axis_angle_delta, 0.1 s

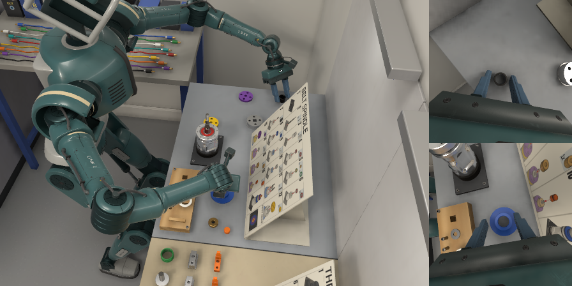R 456 -178 51, -1 50 -86, 100 1 0, 56. L 639 288 20, 32 -38 -87, -77 -64 0, 39. Base. Camera 517 -911 1103, -8 65 -76, 99 13 1

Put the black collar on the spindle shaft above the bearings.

right position: 0.0 0.0 0.0
left position: 0.0 0.0 0.0; gripper: 1.5
base: 0.0 0.0 0.0
